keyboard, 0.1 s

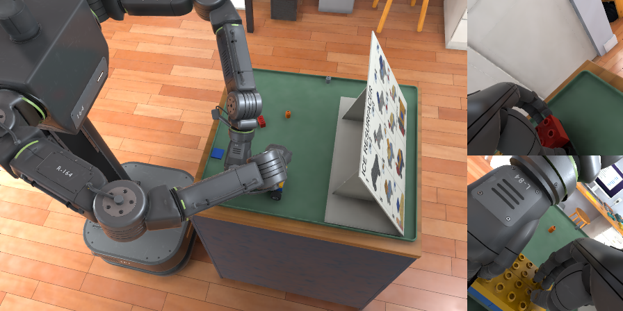R 15 867 484, 0 100 1, 26 -1 96, 8, tips 12 29 104, 20 50 105, 5 49 105, -8 33 55, -18 33 50. L -83 900 492, 0 100 0, 27 0 96, 39, tips 13 -13 104, 20 -64 105, 5 -64 105, -9 -35 50, -19 -34 45. Base. Camera 958, -8 85 52, 100 10 0

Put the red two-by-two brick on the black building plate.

R> z2 L> r4 thumb -1 -1 1
